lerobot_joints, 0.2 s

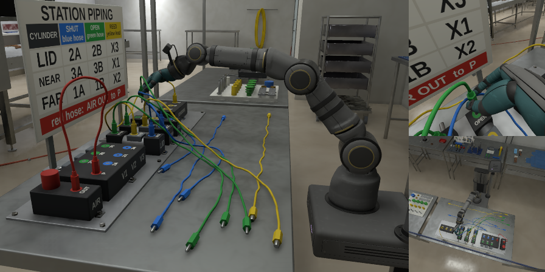R joints 5 33 -7 54 14 37 60, 715 -48 136, 59 55 -60, 60 -79 -13, 2, tips 10 30 104, 13 50 105, 6 38 53. Torso joints 349. Base. Camera 293 1011 357, 19 -93 -31, -98 -20 0
{"j1.pos": 4.8, "j2.pos": 33.3, "j3.pos": -6.7, "j4.pos": 54.2, "j5.pos": 14.2, "j6.pos": 37.3, "j7.pos": 59.6, "grip.pos": 2, "thumb_x.pos": 9.9, "thumb_y.pos": 29.7, "thumb_z.pos": 104.4, "index_x.pos": 13.1, "index_y.pos": 50.1, "index_z.pos": 105.4, "middle_x.pos": 5.5, "middle_y.pos": 38.0, "middle_z.pos": 52.5, "t1.pos": 348.8, "forward.pos": 0.0, "left.pos": 0.0, "turn_left.pos": 0.0}

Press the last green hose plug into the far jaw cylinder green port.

{"j1.pos": 0.7, "j2.pos": 28.6, "j3.pos": -11.2, "j4.pos": 55.0, "j5.pos": 9.8, "j6.pos": 41.3, "j7.pos": 66.9, "grip.pos": 0, "thumb_x.pos": 13.6, "thumb_y.pos": 44.2, "thumb_z.pos": 99.4, "index_x.pos": 15.1, "index_y.pos": 36.6, "index_z.pos": 100.4, "middle_x.pos": 5.5, "middle_y.pos": 38.1, "middle_z.pos": 52.5, "t1.pos": 348.8, "forward.pos": 0.0, "left.pos": 0.2, "turn_left.pos": 0.0}
